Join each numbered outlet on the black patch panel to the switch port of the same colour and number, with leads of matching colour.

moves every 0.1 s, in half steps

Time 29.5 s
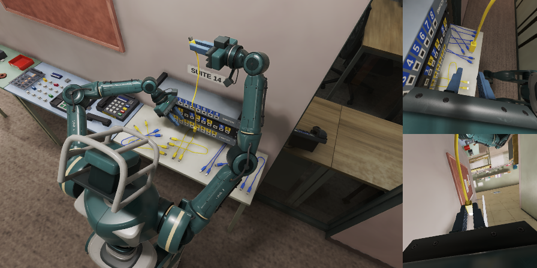C554 R495609416418512555444500417013e536663343 L480715422558577472456500410034e376676421

hold
hold
hold
hold
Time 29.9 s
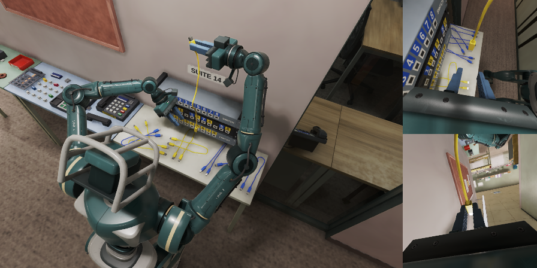C554 R495609416418512555444500417013e536663343 L480715422558577472456500410034e376676421

hold
hold
hold
hold
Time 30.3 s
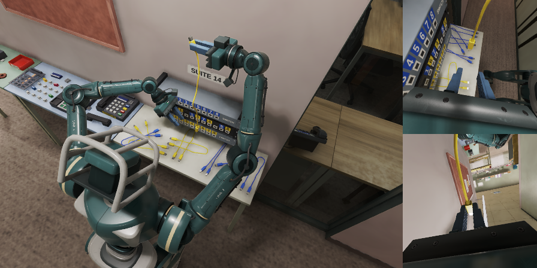C554 R495609416418512555444500417013e536663343 L480715422558577472456500410034e376676421

hold
hold
hold
hold
